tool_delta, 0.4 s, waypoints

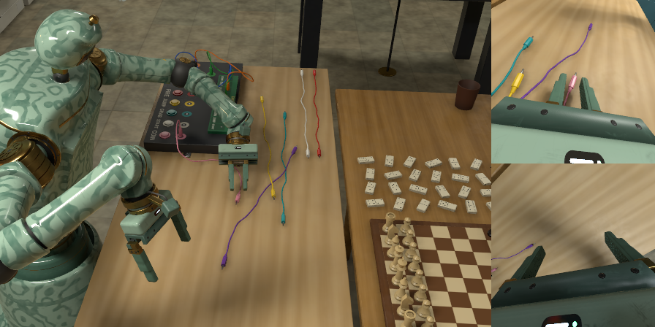R -146 847 817, 31 94 -15, -45 1 -89, 110. L -12 1045 1274, 2 50 -87, -100 1 -2, 26. Base. Camera 1840, 0 60 80, 100 -1 0

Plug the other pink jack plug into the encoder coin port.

R500500500 L486501521500499499500 B500500500
